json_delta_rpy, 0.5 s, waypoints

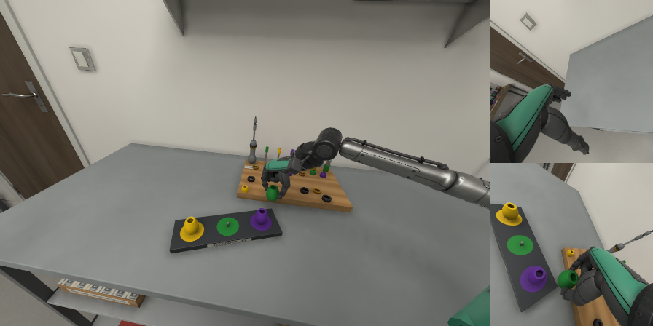R 487 -267 105, 1 0 -100, 90 43 1, 22, tips 15 20 124, 15 69 126, 7 45 63, -10 43 56, -22 42 51. L 507 329 288, 0 0 -100, -100 0 0, 96, tips 15 12 123, 21 -106 124, 4 -106 125, -13 -107 122, -28 -104 102. Base. Head -20 23. Camera 153 -33 437, 80 -32 -51, -35 -94 5

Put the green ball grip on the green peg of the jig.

{"right": {"position": {"x": -12.5, "y": 123.6, "z": -11.4}, "rotation": {"roll": 0.2, "pitch": 0.1, "yaw": 0.0}, "grip": 0.07, "thumb": {"thumb_x": 1.3, "thumb_y": 12.7, "thumb_z": -2.6}, "index": {"index_x": 2.1, "index_y": -12.8, "index_z": -2.9}, "middle": {"middle_x": 0.0, "middle_y": -0.7, "middle_z": -0.3}, "ring": {"ring_x": -0.1, "ring_y": 0.4, "ring_z": -0.3}, "little": {"little_x": 0.6, "little_y": -0.5, "little_z": 0.4}}, "left": {"position": {"x": 0.1, "y": 0.2, "z": -0.4}}, "base": {"forward": -0.1, "left": 0.0, "turn_left": 0.0}}
